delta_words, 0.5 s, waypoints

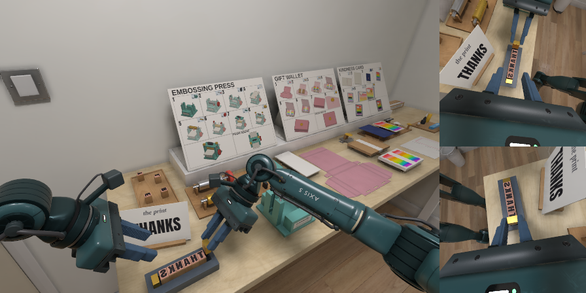R -23 437 328, -57 76 -32, -49 1 87, 21. L -142 366 265, 56 77 31, 48 0 -88, 40. Base. Camera 517, 0 49 87, 100 0 0

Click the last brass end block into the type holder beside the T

R down 12 near 1 close 9 L right 0 B500500500
